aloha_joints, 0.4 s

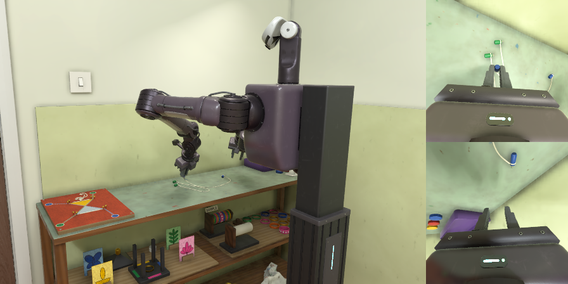R joints 24 17 -28 96 54 -83 19, 622 -258 112, 55 -28 -78, 66 72 21, 34. L joints 95 32 -118 98 -39 -27 -18, 601 85 77, 58 -15 -80, 13 -95 28, 12. Torso joints 720. Base. Camera -720 862 525, 80 -57 -19, -58 -81 2
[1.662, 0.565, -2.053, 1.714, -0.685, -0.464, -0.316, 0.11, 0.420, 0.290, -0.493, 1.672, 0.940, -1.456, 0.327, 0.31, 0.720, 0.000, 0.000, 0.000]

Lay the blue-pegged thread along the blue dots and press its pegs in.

[1.662, 0.565, -2.053, 1.716, -0.685, -0.465, -0.316, 0.00, 0.712, 0.300, -1.038, 1.390, 1.095, -1.556, 0.529, 0.31, 0.720, 0.000, 0.000, 0.000]
